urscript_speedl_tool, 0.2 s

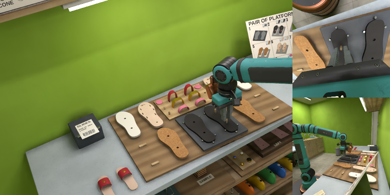R 218 860 998, 1 100 0, -90 0 -43, 16. Camera 1746, -8 58 81, 99 13 0

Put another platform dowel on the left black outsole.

speedl(in_tool([-0.117, 0.077, -0.096, 0.00, 0.00, 0.00]), a=5)
rq_move(217)
